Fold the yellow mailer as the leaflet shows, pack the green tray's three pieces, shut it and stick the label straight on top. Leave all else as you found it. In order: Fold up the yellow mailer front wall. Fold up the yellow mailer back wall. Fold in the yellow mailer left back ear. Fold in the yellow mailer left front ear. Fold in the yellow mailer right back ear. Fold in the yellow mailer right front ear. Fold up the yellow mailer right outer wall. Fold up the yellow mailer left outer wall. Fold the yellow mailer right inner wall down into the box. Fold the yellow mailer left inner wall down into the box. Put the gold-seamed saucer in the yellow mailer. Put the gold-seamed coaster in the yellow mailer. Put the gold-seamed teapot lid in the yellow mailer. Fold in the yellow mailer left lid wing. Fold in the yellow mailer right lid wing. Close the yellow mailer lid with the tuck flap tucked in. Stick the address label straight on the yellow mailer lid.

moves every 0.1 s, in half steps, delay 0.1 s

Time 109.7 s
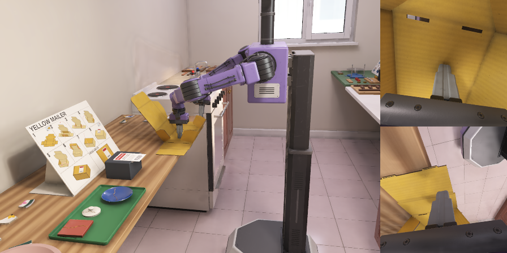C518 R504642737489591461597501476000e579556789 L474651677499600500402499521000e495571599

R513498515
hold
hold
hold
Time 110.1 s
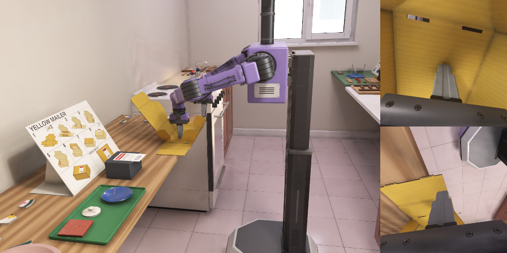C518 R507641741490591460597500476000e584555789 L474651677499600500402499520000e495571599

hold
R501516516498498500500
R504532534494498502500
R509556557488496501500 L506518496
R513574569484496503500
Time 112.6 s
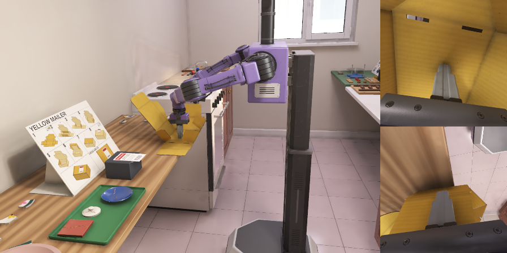C518 R492632726478587456596511474000e573555788 L474651677499600500402499520000e495571599

R466506420510502505500
R474508427510502501500
R486502461
R496492504
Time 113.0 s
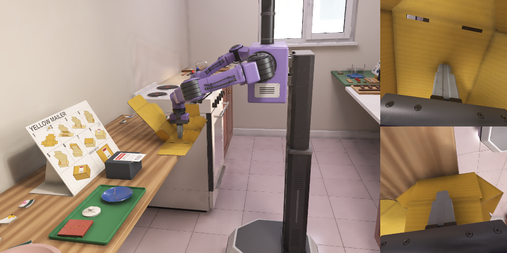C518 R487632714475589461595515473000e562553784 L474651677499600500402499520000e495571599

R506484548500500500500
R508480577
R508484583
R508492583498500500500e559504519
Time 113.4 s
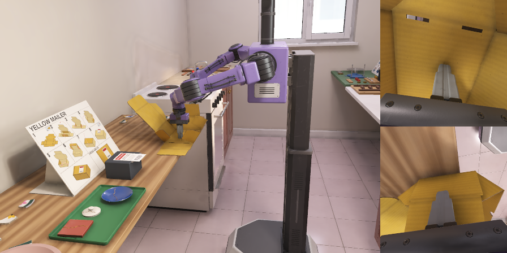C518 R487630717475589463595516472000e564552785 L474651677499600500402499520000e495571599

R509506591498500500500e559514517
R515518601498500500500
R517528599
R518526589 L502514498
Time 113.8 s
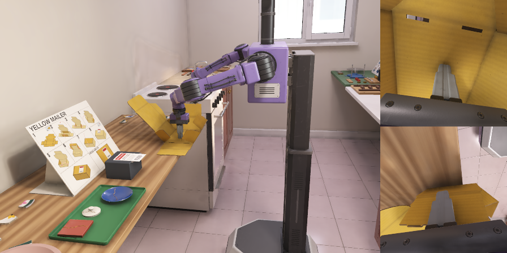C518 R489630730474589462595516472000e573553788 L474651677499600500402499520000e495571599

R514504577504498494500 L502494498e500502496
R509474565509496486500 L502466498e496488492
R500442546519494479500 L502426498e493470484
R495422520527492475500 L498388498
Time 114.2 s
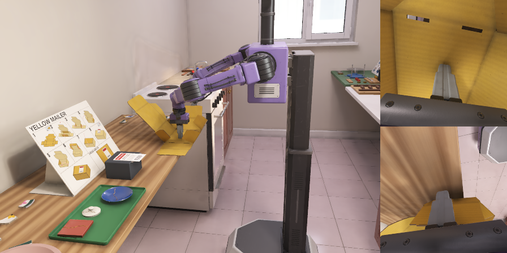C518 R491631743476590463595514473000e579554789 L475650676500600500402500520000e495571598

R487420475535494476500 L499370486502500498500
R479430431537496480500 L496370468504500498500e491432449
R471450394537498482500 L493396434508500496500e500450414
R468468374535498486500 L491430401512500497500e514474381
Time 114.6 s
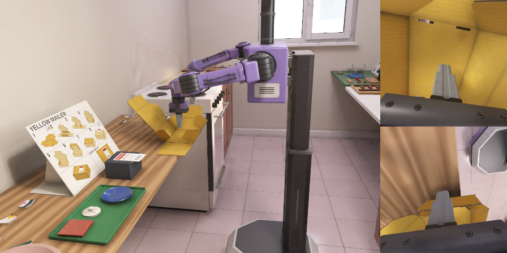C518 R490620743489596476597506478000e572548787 L474633675500600501402500520000e493563594

R467488364529498489500 L490462375516500497500e529490357
R467506360522500491500 L491484361518500495500e546504346
R469520360516500493500 L493498357520500495500e562510343
R471532360512500495500e387496404 L499512358520500495500e574514354
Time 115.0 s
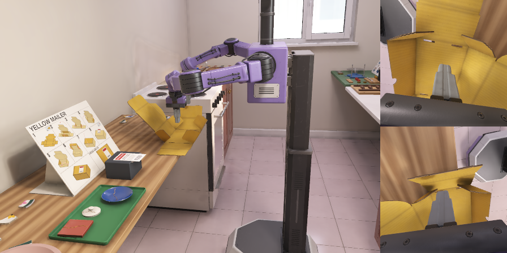C518 R485617724496600491598502479000e552542778 L473624660501600508402499520000e495559575

R471540362510500495500e395508397 L507528364522500495500e587516360
R471548366508500496500e403518393 L517546369524500495500e595518373
R476572387506500496500e417534398 L524560377528500493500
R481598411504500498500e438550417 L530572381528500493500
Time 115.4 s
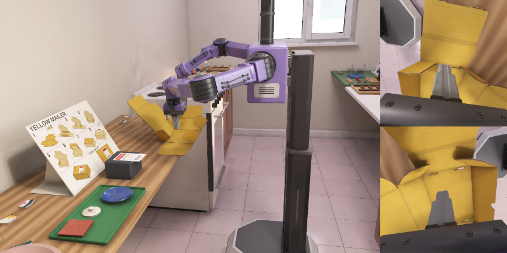C518 R480622704499600498598500479000e535542763 L473627639504598520402500520000e507562553

R489622445e457568440 L532578387530500494500
R495634474 L530584391530500494500
R500624492 L521592399530500496500
R500604500 L511600408528500495500
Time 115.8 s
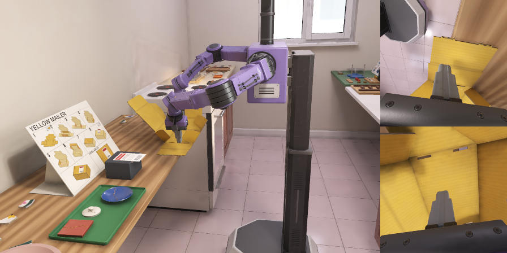C518 R477637692501600501598499479000e527550752 L477638622508593535402500520000e522564539

R500572502 L501610434524500497500
R500546500 L496614464518500497500
R500526502 L494594502
R502518502e500516498 L494558530
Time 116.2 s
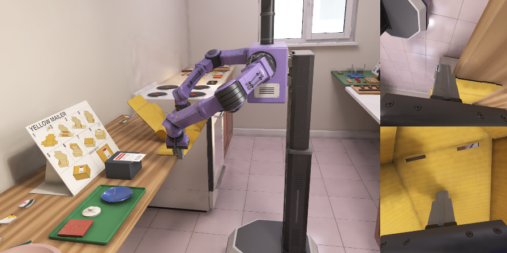C518 R477651692500600500598500479000e525557749 L478656610510587548402500520000e527567536

L498510538e485516513
L500466534
L500430532
L502408532
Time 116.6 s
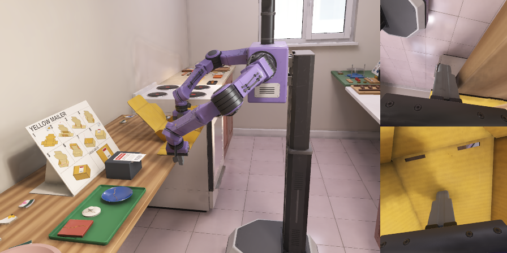C518 R477651692500600500598500479000e525558749 L478659615510586549402500520000e525569538

L504408540500500500500
L502416548500500500500
L497426556500498502500
L489432564502496506500
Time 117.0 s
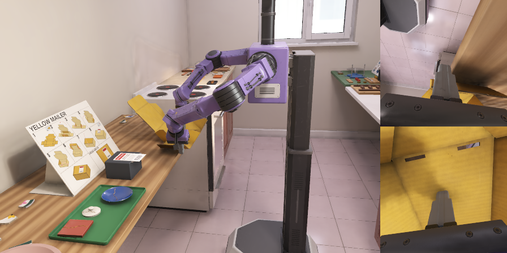C518 R477651692499600500598501479000e525558749 L479645620510587549402500520000e526564536

L480438571501494510500
L474446577501494512500e473502519
R502518502500498498500 L472454581501492512500e467508526
L476464581501492512500
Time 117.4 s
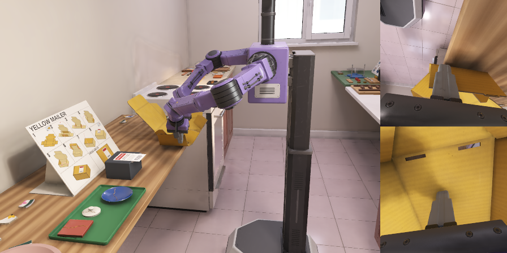C518 R477651692499600500598501479000e526558749 L477637628505587550402496517000e523563538

L480474583499492514500
L482484585497492514500
L486492587495494514500
L492500586493496510500
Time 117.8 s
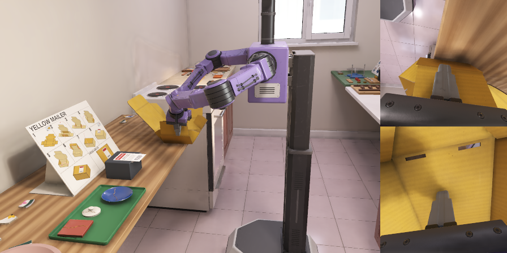C518 R477651692499600500598501479000e525558749 L474632640497587549402489514000e517565543

L500506586492498508500e449518559
L506508578492498506500
L502502542
L496494504496500502500
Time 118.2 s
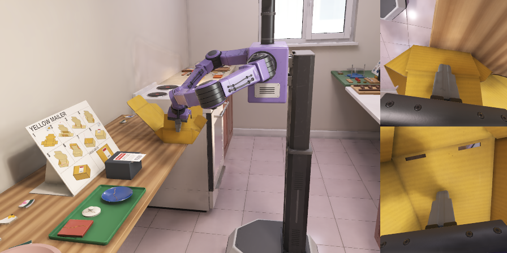C518 R477651692499600500598501479000e525558749 L474632652492589546402485513000e510567551

L493490482498500500500
hold
hold
hold
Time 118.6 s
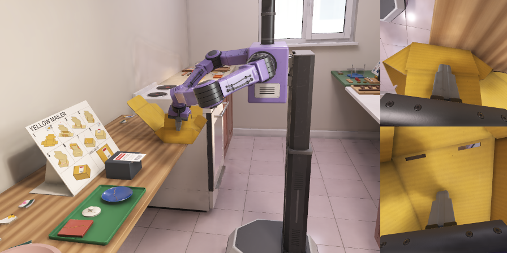C518 R477651692499600500598501479000e525558749 L474631652491589544402484513000e509566552

hold
hold
L489494473
L481490447502500500500
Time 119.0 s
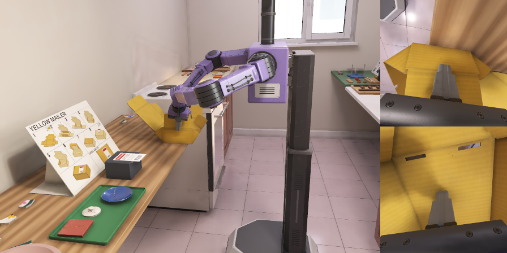C518 R477651692499600500598501479000e525558749 L474631652491589544402484513000e509566552

L474488429
L474494423e542490454
L474506413502500498500
L475520403
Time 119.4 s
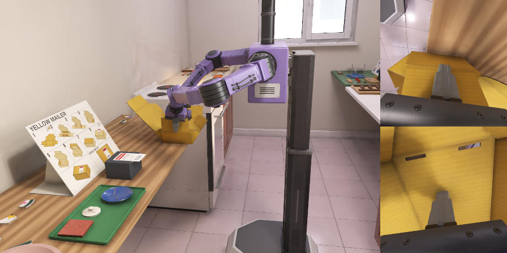C518 R477651692499600500598501479000e525558749 L471629642491589545402484512000e514564546

L477528403
L481526411
L484506427494502496500
L483480439488504493510
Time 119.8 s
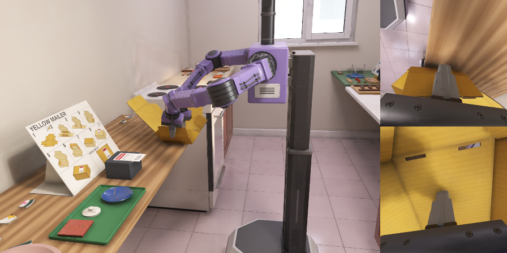C518 R477651692499600500598501479000e525558749 L468632628492589546402484512000e521563539

L480450453479506489500
L478430469471508486529
L481428511465508486500e442484545
L487436555461506488526e418486570
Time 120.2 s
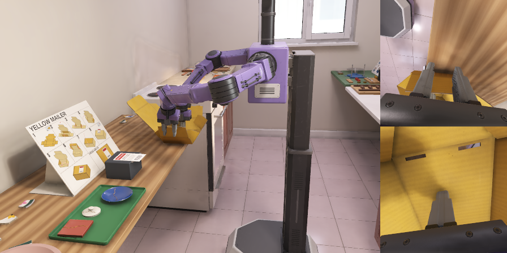C518 R477651692499600500598501479000e525558749 L465625621497593537402491516035e522560538

L493454594458504490500e399488599
L498472614458502494521e394486621
L504498620460502494500
L506520618464502496512
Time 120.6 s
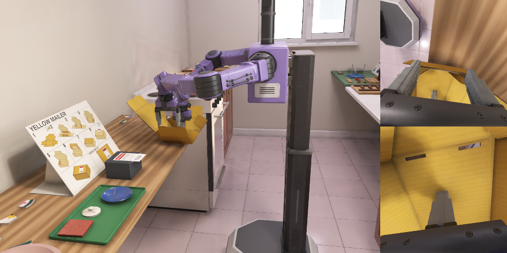C518 R477651692499600500598501479000e525558749 L465618633503599517402500520082e509558551

L507534604470502494500
L506536586476502497500
L503528556
L500516530492500500500
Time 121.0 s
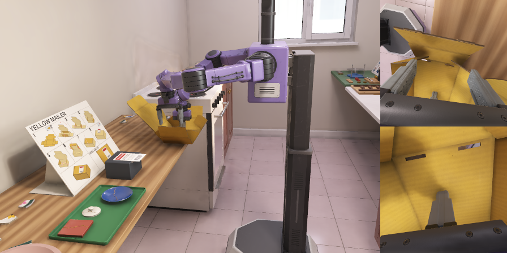C518 R477651692499600500598501479000e525558749 L466622649506600501402505520094e497556570

L499508512
hold
hold
hold
L486518501498502492500e497518514
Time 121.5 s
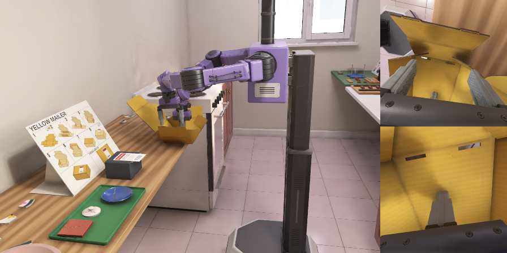C518 R477651692499600500598501479000e525558749 L467624651506600499402506520094e495556576

L476532501497502486500
L476542501497502484500
L486542499
L504532498
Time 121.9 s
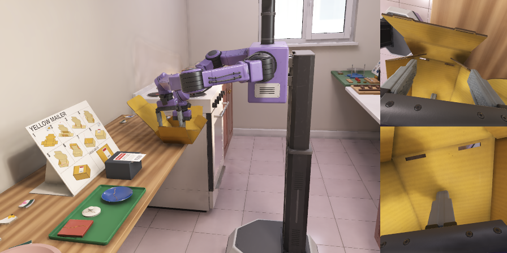C518 R477651692499600500598501479000e525558749 L465627651510599497403511521094e495559578

L520520495500500496500
L532514494500500494500
L538514494498500492500
L540516494499500488500
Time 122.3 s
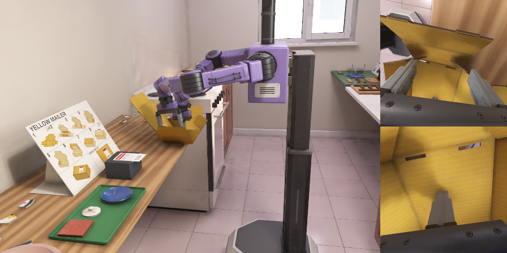C518 R477651692499600500598501479000e525558749 L466629651512599497403513521094e495560578

L540518494497500488500e505512490
L532522494498502494500
L522526497500502504500
L512528499503502512500
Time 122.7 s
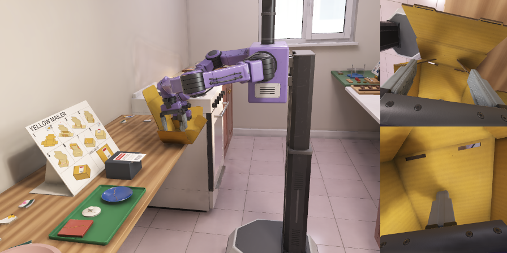C518 R477651692499600500598501479000e525558749 L472630650515599497403515520094e495560576

L506528500505502516500
L502524500503502512500
hold
L502522502
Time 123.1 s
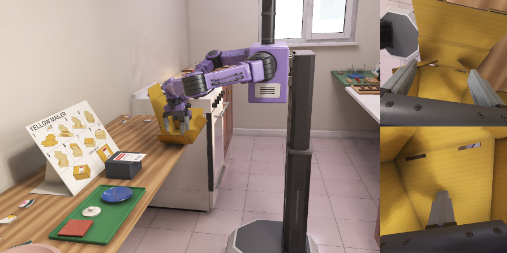C518 R477651692499600500598501479000e525558749 L473632649507600498402507521094e496561573

hold
hold
hold
L501520514500500500491
L501518524500498500486
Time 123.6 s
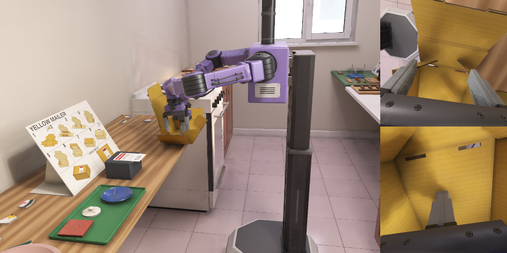C518 R477651692499600500598501479000e525558749 L473632649506600498403507521094e496561573

L500516536502498502500
L500514542502498504500
L500516544502500506500
L498520544502500506504e495516528
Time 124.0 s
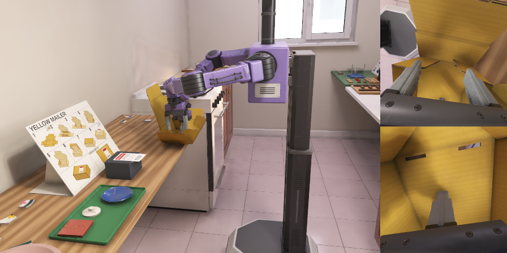C518 R477651692499600500598501479000e525558749 L473631653505600498402506521079e495560576

L498522544502500508500
L496524540502500508500
L496524530502500504500
hold
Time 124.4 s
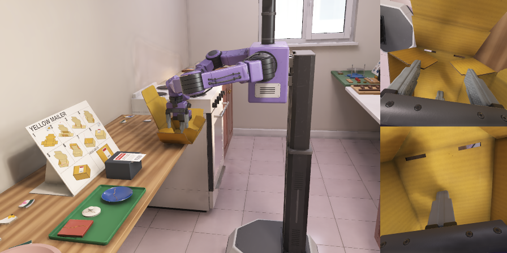C518 R477651692499600500598501479000e525558749 L473631660501600499402501521082e494561580

hold
hold
hold
R502492502
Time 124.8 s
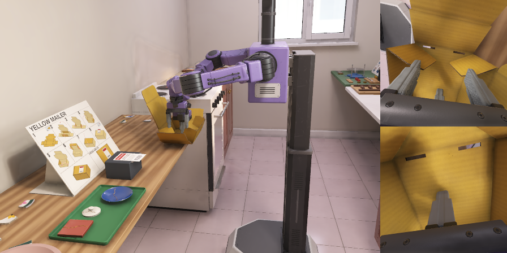C518 R477651692499600500598501479000e525558749 L473631662500600500402500521082e494561582

R502462500
R500422500e505454516
R496382502500502500500e511432523
R499364514500502502500e522424537
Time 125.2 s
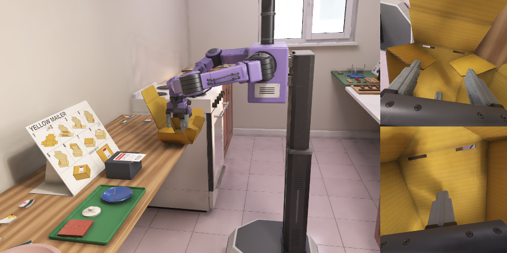C518 R478645692500600500598500480000e526555750 L473632662500600501402499521082e494561582

R504364534498502506500e539424558
R515386567495502514500e564440587
R523414597493502520500
R530442624491502526500
